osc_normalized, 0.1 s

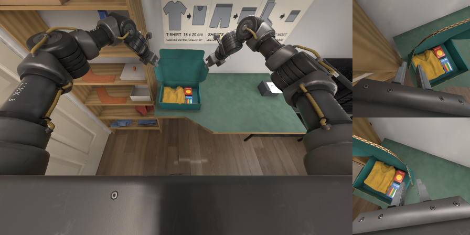R 772 -200 281, 51 20 -84, 53 -84 13, 29. L 785 135 280, 49 -23 -84, -59 -80 -12, 26. Base. Head 0 57. Camera 119 0 711, 54 0 -84, 0 -100 0

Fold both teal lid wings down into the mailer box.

[0.022, 0.005, -0.031, 0.000, 0.008, 0.007, 0.62, 0.022, -0.010, -0.031, 0.006, 0.002, -0.013, 0.62, 0.000, 0.000, 0.000, 0.000, 0.000]
